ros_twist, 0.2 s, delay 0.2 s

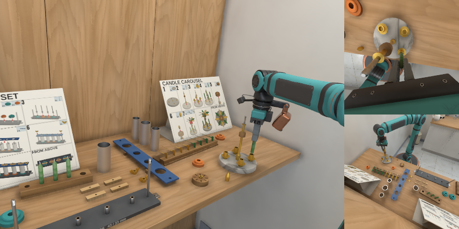R 392 -267 127, 0 0 -100, 22 -98 0, 12. Camera 56 700 517, 59 -74 -32, -77 -64 8

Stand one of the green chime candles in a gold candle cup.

twist: {linear: {x: -0.002, y: -0.004, z: -0.022}, angular: {x: 0.00, y: 0.00, z: 0.00}}
gripper: {position: 0.009}
